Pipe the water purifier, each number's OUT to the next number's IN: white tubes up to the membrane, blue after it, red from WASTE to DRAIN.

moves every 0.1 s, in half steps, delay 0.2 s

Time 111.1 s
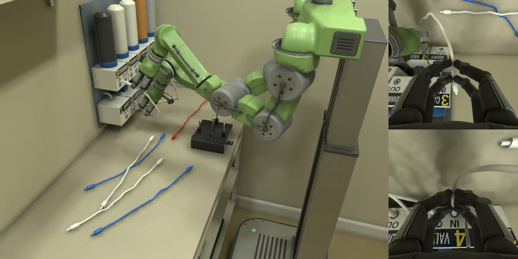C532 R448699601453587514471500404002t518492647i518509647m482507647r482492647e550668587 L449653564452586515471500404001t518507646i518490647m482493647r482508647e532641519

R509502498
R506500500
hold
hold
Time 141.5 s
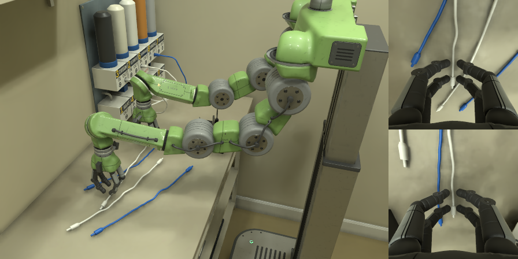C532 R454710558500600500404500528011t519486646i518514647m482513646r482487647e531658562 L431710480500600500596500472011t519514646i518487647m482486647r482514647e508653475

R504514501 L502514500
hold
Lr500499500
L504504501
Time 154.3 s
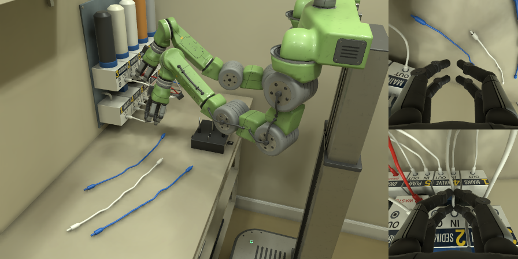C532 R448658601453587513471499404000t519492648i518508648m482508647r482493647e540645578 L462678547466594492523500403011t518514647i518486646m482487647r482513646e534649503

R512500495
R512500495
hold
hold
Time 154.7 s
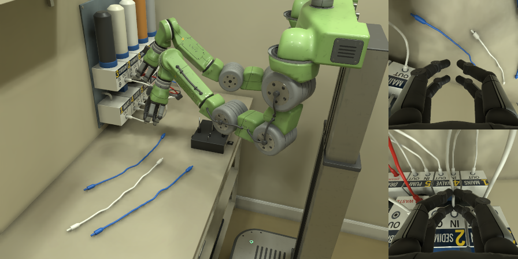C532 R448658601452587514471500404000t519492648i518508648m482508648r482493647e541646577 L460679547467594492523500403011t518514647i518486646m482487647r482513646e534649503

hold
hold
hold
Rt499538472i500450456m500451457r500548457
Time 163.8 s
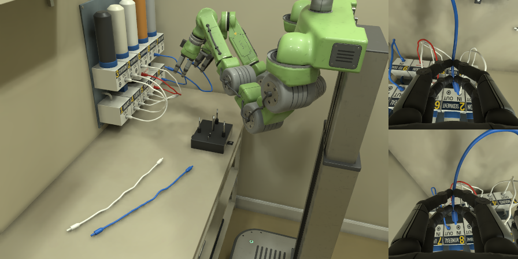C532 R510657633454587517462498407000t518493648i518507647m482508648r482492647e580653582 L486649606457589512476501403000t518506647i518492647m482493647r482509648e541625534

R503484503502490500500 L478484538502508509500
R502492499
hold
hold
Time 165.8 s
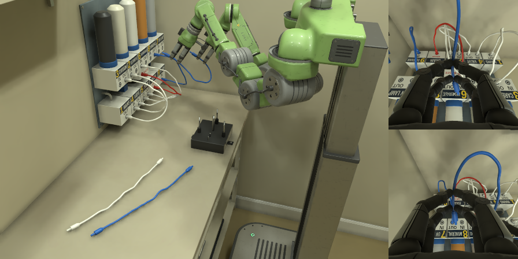C532 R513653648452587515470500405000t518493648i518507647m482508648r482492647e583651595 L484646629452587515470500404000t518506647i518492647m482493647r482509648e542620551

B500455501
B501463500
L499496487 B501473500
B500485500
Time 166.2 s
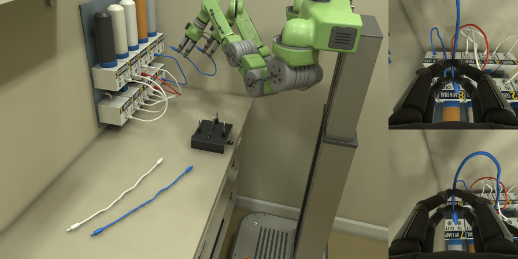C532 R520654670452587514471499404000t518493648i518507647m482508648r482492647e590650618 L491646651452586514470499404000t518506647i518492647m482493647r482509648e549620574

hold
hold
hold
hold
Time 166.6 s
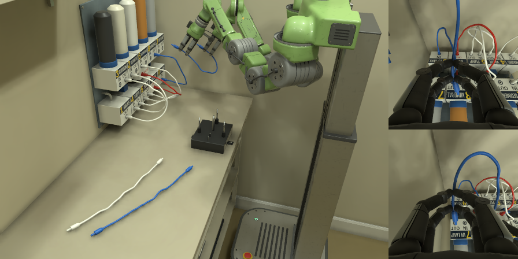C532 R521654673452587514471499404000t518493648i518507647m482508648r482492647e591650622 L491646654452587514471500404000t518506647i518492647m482493647r482509648e550620578

hold
hold
hold
hold
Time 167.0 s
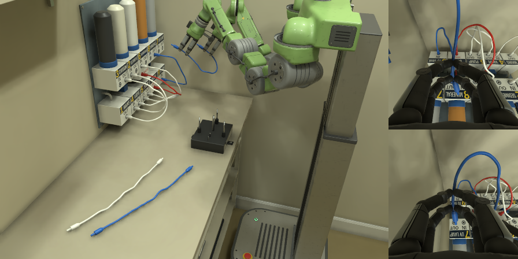C532 R521654673452587514471500404000t518493648i518507647m482508648r482492647e591650622 L492646653452587515471500404000t518506647i518492647m482493647r482509648e550620578

hold
hold
hold
hold
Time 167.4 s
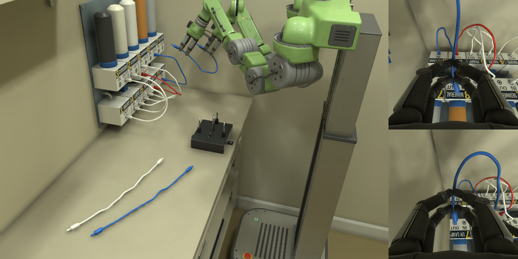C532 R521654673452587514471500404000t518493648i518507647m482508648r482492647e591650622 L492646654452587515471500404000t518506647i518492647m482493647r482509648e550620578

R475498500e478506515 L482512483e500496502
R445496498e478504515 L459526465e478530480
R410496496500500502500e475492508 L437544449502502499500e468552471
R390494493 L427552440
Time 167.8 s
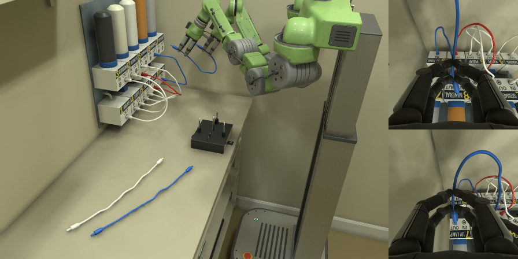C532 R516654673452587514471500404000t518493648i518507647m482508648r482492647e587650624 L488649651452586514471499404000t518506647i518492647m482493647r482509648e548622576

R381494490 L427556440
R385496489502500500500 L434556444500498500500
R401496491 L445548455
R423494493 L459536465
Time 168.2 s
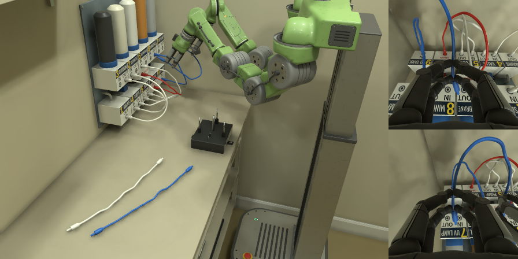C532 R492654672453587514471499404000t518493648i518507647m482508648r482492647e573644628 L472661639453587515470501405000t518506647i518492647m482493647r482509648e541633568

R458494493501502502500 L479518478
R487496495 L493502488500500502500
hold
hold
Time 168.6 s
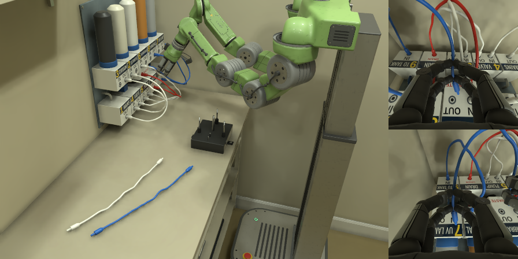C532 R481653671453587515470500404000t518493648i518507647m482508648r482492647e566642629 L466666635453587515471501404000t518506647i518492647m482493647r482509648e539637566

L502498499
L500500498
L494496509
L480490528
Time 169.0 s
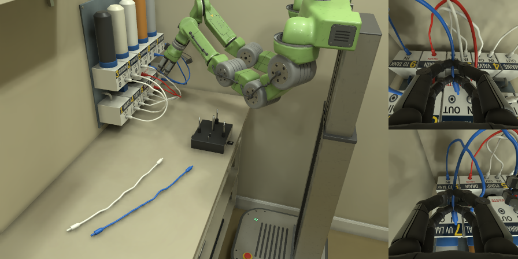C532 R481653671452587515470500405000t518493648i518507647m482508648r482492647e566642629 L467666635452586515471500404000t518506647i518492647m482493647r482509648e539637566

L475486533
L479488517
L488486499
L497482489
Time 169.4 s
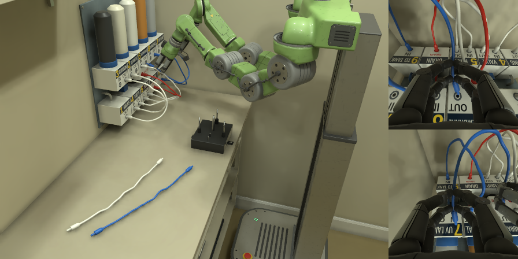C532 R481653671452587515470500405000t518493648i518507647m482508648r482492647e566642629 L462664640452587514471500404000t518506647i518492647m482493647r482509648e536631569

L500476485t500464474i500548460m500548459r500451459
L498474485t500469479i500542468m500542468r500456468
L491474487
L478478490t500466476i500546463m500546462r500453462
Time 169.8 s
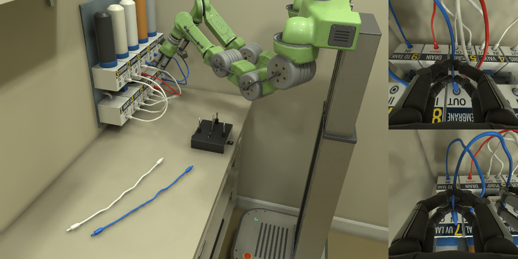C532 R482653671452587515470500405000t518493648i518507647m482508648r482492647e566642629 L462661639453587515470500404000t518506647i518492648m482493648r482509648e535628569

L471484493t500463472i500549457m500549456r500449456
L467490494t500460468i500552451m500552450r500447450
L466492495
hold
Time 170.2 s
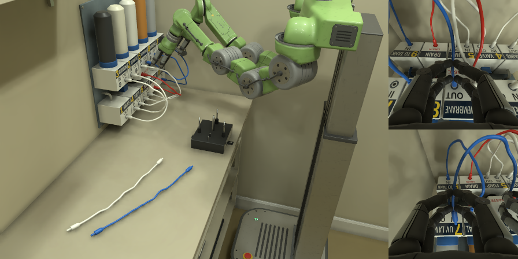C532 R482653671452586515470500405000t518493648i518507647m482508648r482492647e566642629 L460658638453587515470500405000t518506647i518492648m482493647r482509648e533625569

hold
hold
L497500497
L509500496
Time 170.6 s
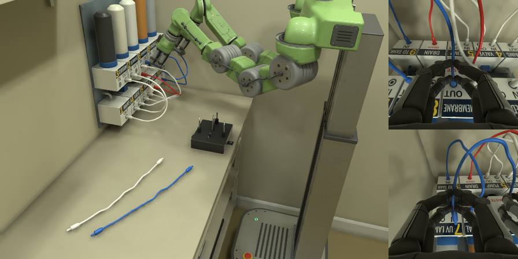C532 R482653671452586515470500405000t518493648i518507647m482508648r482492647e566642629 L459658638453587515470500404000t518506647i518492647m482493647r482509647e533625570

L509500496
L507500496
hold
hold
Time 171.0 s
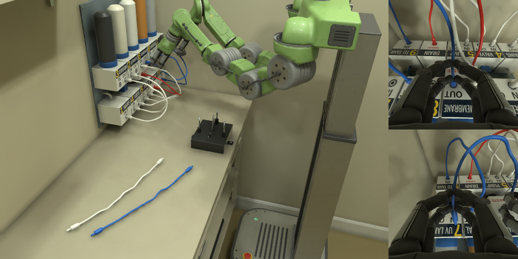C532 R481653671452587515470500404000t518493648i518507647m482508648r482492647e565642629 L460658638452587515471500404000t518506647i518492647m482493647r482509647e534627569

hold
hold
Lt500461469i500551452m500551451r500447452
Lt500470478i500542466m500542466r500456466
Lt500490493i500518489m500518489r500481489
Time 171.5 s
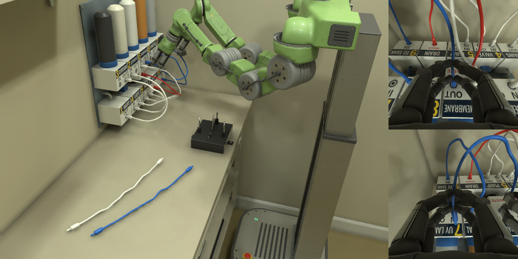C532 R481653671452587515470500405000t518493648i518507647m482508648r482492647e566642629 L460658638452587515471500404000t518506647i518492647m482493648r482509648e534627569

Lt500506499i500497498m500496498r500502498
Lt500507500i500493500m500494499r500505499
Lt500508500i500493500m500494499r500505499
Lr500504500
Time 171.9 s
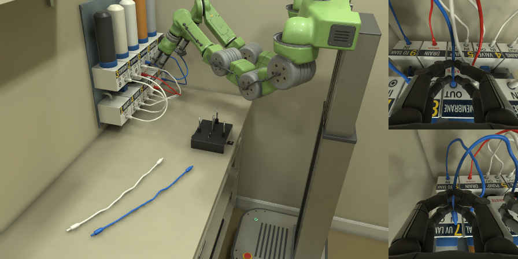C532 R481653671452587515470500405000t518493648i518507647m482508648r482492647e566642629 L460658637452587515471500404003t518510646i518491646m482490646r482511646e535627569

Lt500501500i500498500m500498500r500502500
R505500495 L503492495r500500501
R517514492 L517468492i500501500r500499500
R525530490 L533444486500496498500m500501500r500499500
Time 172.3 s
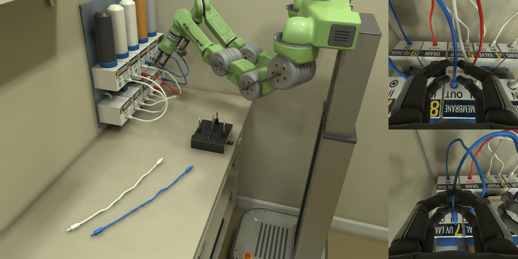C532 R481653672452587515470500405000t518493648i518507647m482508648r482492647e566642629 L460658638452587515471500404013t518514646i518486646m482486646r482515646e535627569

R509542496 L549432469498480493500
R483544502 L559432453497462487500
R467540506 L566442436498450483500
R467534506 L564456426499444481500
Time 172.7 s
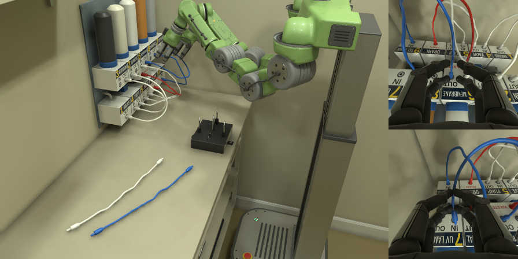C532 R483660671452587515470500405000t518493648i518507647m482508648r482492647e569647627 L468647633454588510479500402011t518514646i518487646m482487646r482514647e537624569

R481518503 L556466426499448481500
L546472440500458485500
L528484462498476491500
L512492485499490496500
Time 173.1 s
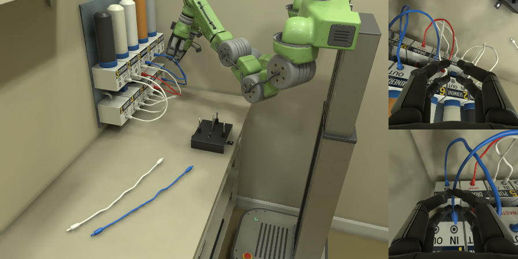C532 R478666673453587515470500405000t518493648i518507647m482508648r482492647e566649628 L480639620463593496515501401011t518514646i518487646m482487646r482514647e541616566

L503498495
hold
hold
hold
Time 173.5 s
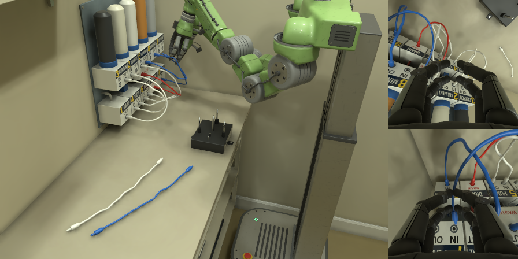C532 R478666673452587515470500405000t518493648i518507647m482508648r482492647e566649628 L482637617466594493522501403011t518514646i518487646m482487646r482514647e542613564

hold
R503496497
R505494497 L505496495
hold
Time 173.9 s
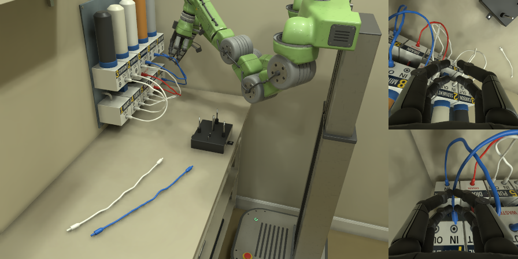C532 R478666672452587515470500405000t518493648i518507647m482508648r482492647e566649628 L482637616467594493522500403011t518514646i518487646m482487646r482514647e542613564

hold
hold
R482494508
R465492516
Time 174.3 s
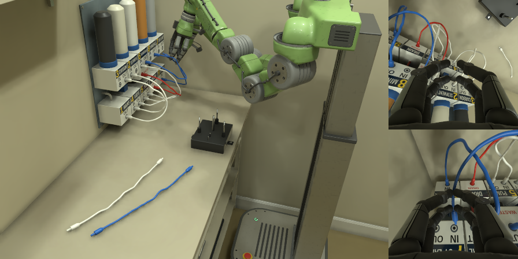C532 R478665672452587515470500405000t518493648i518507647m482508648r482492647e566649628 L483637616467594493522500403011t518514646i518487646m482487646r482514647e543613564

R465490514
R480490505
R492482498
R500476494
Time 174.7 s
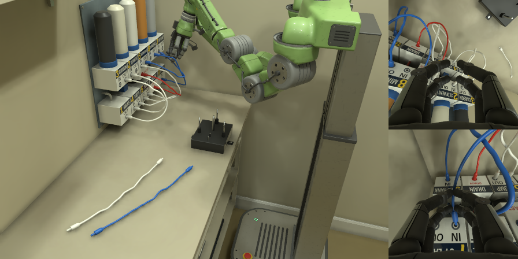C532 R472664675453587515470500405000t518493648i518507647m482508648r482492647e562646631 L483637616467594493522500403011t518514646i518487646m482487646r482514647e543613564

R500472492
R496470493
R486476497
R477482500m500448451
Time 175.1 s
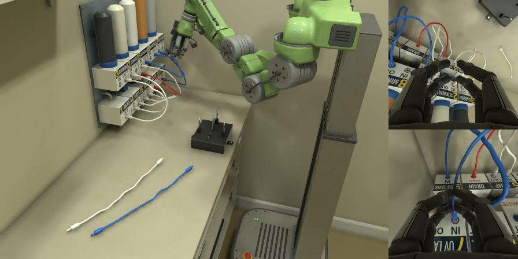C532 R473661675453587515470500405000t518493648i518507647m482508648r482492647e561644631 L483637616466594493522500402011t518514646i518487646m482487646r482514647e543613564

R475490502
R472494503
R476498504
Rr500551452
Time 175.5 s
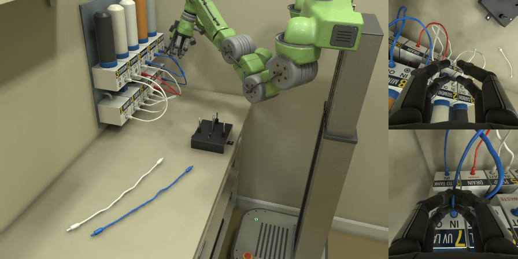C532 R471658675453587515470500405000t518493648i518507647m482508647r482491647e559641632 L484637616466594493522501403011t518514646i518487646m482487646r482514647e542613564

hold
hold
R499500498
R512498495
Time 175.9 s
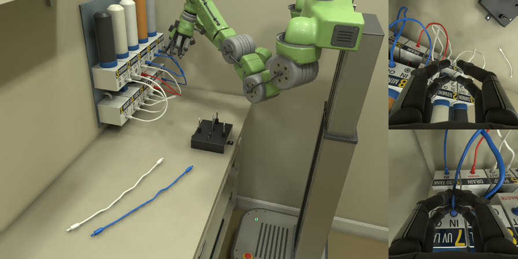C532 R470658675453587515470500405000t518493648i518507647m482508647r482491647e558640632 L484636616466594493522501403011t518514646i518487646m482487646r482514647e542613564

R510500494
hold
L507496496500500500500
hold
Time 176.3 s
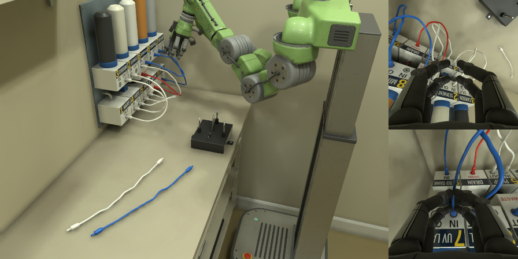C532 R471658675452587515470500405000t518493648i518507647m482508647r482491647e559642631 L482637616467594493522500403011t518514646i518487646m482487646r482514647e542613564

hold
Rt500541468i500449452m500448452r500551453
Rt500532478i500458467m500457467r500542468
Rt500512492i500482489m500482489r500518489
Rt500496498i500503498m500502498r500498498
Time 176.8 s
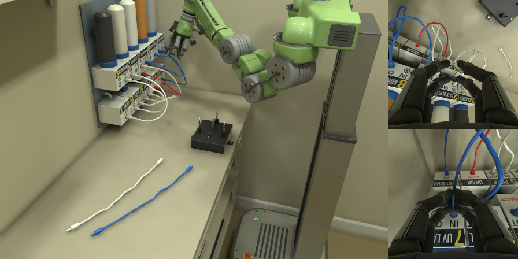C532 R471658675452587515470500405000t518493648i518507647m482508647r482491647e560642631 L483637616467594492522500403011t518514646i518487646m482487646r482514647e543613564

Rt500494499i500507499m500505499r500495499
Rt500493500i500508500m500506499
Rt500495501i500508502
R503498497t500499501i500507502m500502501
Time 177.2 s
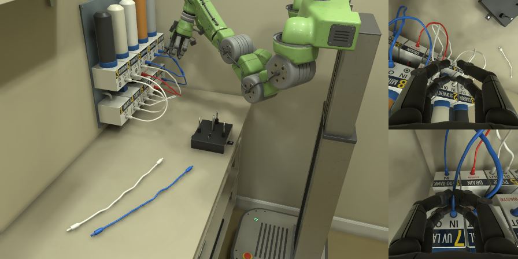C532 R471658674452587515470500405005t518488646i518509645m482511646r482488646e560642631 L483637616467594493522500403011t518514646i518487646m482487646r482514647e543613564

R505494495t500501500m500500501 L500500492
R518472492i500505502 L490506475500496498500
R531450485i500505502m500499500 L477514451501492494500
R534444472499512496500i500501501 L466524423502490492500
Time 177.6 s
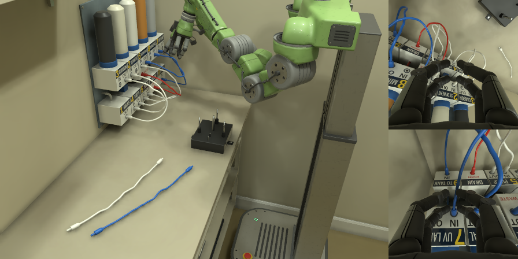C532 R472657675452587515470500405012t518486647i518514646m482514647r482486646e560641631 L482637616467594493522500403011t518514646i518487646m482487646r482514647e542613563

R530456454498524491500i500497499 L457528402502488490500
R527474426495536488500 L453532393505486489500
R523492403493546486500 L453532393507486489500
R519508387492552483500e495494464 L456532398507486489500e478522443
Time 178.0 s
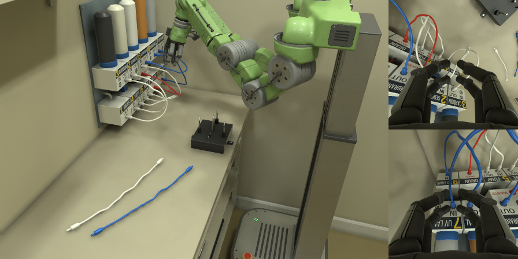C532 R479647668457588519460500408013t518487646i518516647m482514647r482486646e561637626 L475643600473596492530500405011t518514646i518487646m482487646r482514647e538618552

R515520378489552485500i500499500 L459532401506488491500e478518447
R511530375489550487500 L464536406504488493500
R509536376488546489500 L467538413504488493500
R510538379487544493500 L467544417504488493500
